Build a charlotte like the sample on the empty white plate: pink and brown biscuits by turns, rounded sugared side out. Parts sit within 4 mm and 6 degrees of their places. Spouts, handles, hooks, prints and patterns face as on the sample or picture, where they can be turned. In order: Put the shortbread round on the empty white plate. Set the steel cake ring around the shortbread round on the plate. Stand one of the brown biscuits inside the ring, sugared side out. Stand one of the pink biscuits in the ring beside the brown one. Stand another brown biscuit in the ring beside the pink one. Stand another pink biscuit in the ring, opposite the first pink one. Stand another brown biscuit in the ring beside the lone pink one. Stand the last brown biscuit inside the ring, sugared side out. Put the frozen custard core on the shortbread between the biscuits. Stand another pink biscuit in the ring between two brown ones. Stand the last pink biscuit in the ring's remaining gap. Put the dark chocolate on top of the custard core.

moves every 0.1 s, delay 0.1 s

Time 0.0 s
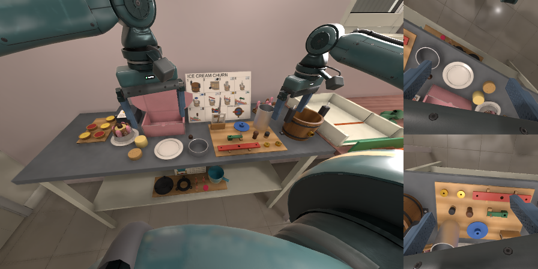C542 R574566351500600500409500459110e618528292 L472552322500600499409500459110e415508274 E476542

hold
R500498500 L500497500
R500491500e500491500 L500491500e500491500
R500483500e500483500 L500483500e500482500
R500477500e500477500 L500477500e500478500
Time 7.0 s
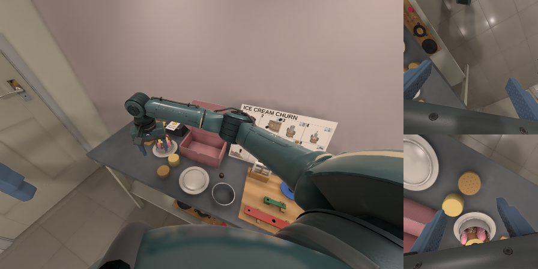C542 R451607342500600500404500472074e524562326 L419553267500600500409500459110e369521215 E476542

hold
hold
hold
hold
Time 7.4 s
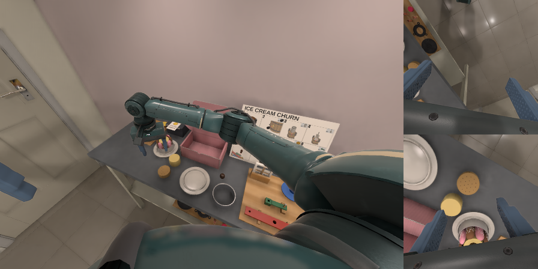C542 R451607342500600500404500472074e524562327 L419553267500600500409500459110e370521215 E476542

E492501
E469505
E443509
E428511
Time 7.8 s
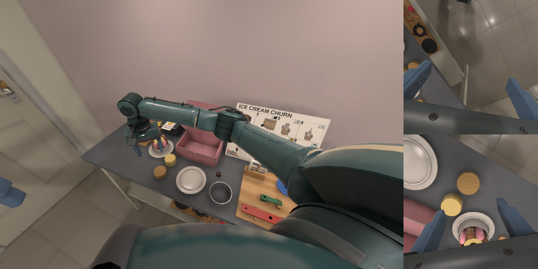C543 R444606338500600500406500466074e517562329 L417552261500600500412500453110e371521206 E472542

E435510
hold
hold
hold
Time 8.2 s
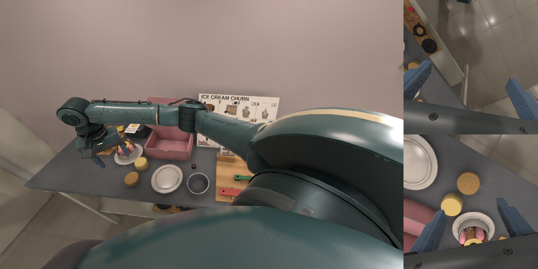C545 R418606321500600500418500443074e492561330 L411552240500600500426500432110e381520175 E457545

hold
hold
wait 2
R502504501500506500500
R504512501500511500500
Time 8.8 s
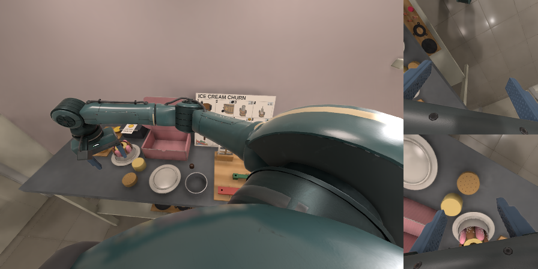C545 R417606320500600500418500443074e490561330 L411552239500600500427500431110e382520174 E457545

R504527501500511500500
R503540502500509500500
R502547501500506500500
R501546500
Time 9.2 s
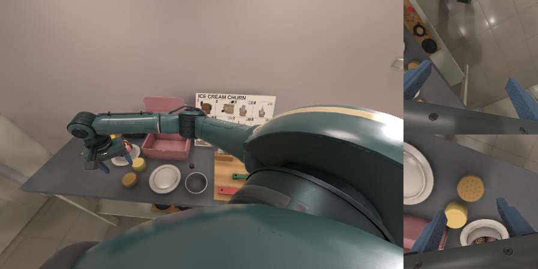C545 R419619321501600500410501457074e492567329 L411552239500600500427500431110e382520174 E457545

R500531500
R500516500
R500506500
hold
